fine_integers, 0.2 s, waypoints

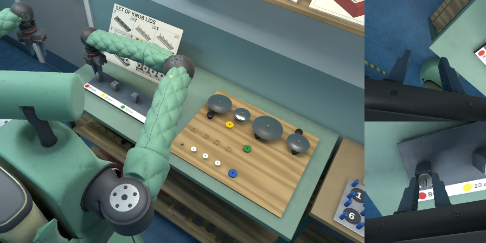R 599 448 73, 0 0 -100, 0 -100 0, 23. L 450 663 183, 0 0 -100, 48 -88 0, 48. Base. Camera -149 -531 1124, 54 34 -77, 57 -82 4
59871,44842,7296,31415,-66,-43,2274,44979,66328,18339,30436,7758,-29,4823,0,0,0

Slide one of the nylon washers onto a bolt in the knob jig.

59890,44887,7316,31408,-65,-58,3774,44978,66337,18335,30437,7758,-32,4823,0,2,3
